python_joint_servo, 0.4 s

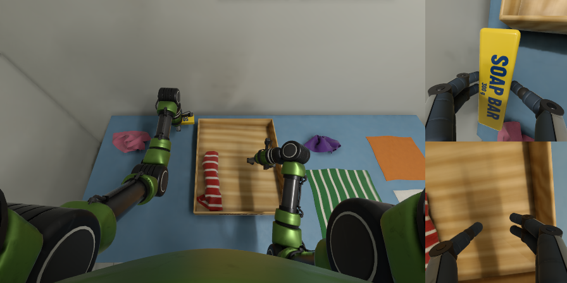R joints 13 -13 121 42 -99 88, 421 -218 110, 21 -1 -98, -8 -100 0, 45, tips 0 -31 145, 12 31 147, -12 31 146. L joints -5 26 75 2 -110 10, 674 180 108, 51 4 -86, -86 -7 -51, 46, tips 0 31 145, 12 -33 146, -12 -33 146. Torso joints 691. Base. Head 0 60. Camera 100 0 880, 49 0 -87, 0 -100 0
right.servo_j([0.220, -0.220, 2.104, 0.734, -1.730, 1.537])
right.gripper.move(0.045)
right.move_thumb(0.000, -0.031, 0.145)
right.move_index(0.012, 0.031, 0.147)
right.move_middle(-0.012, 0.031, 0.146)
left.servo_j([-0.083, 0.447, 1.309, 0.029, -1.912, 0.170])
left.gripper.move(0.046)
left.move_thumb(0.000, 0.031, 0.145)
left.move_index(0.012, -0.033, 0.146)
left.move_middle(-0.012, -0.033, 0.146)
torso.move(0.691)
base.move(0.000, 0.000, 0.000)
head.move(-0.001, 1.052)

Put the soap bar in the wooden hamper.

right.move_thumb(0.000, -0.032, 0.145)
right.move_middle(-0.012, 0.030, 0.146)
left.servo_j([-0.130, 0.425, 1.351, 0.033, -1.922, 0.206])
left.gripper.move(0.032)
left.move_thumb(0.000, 0.008, 0.138)
left.move_index(0.012, -0.014, 0.143)
left.move_middle(-0.012, -0.014, 0.143)
head.move(-0.002, 1.051)
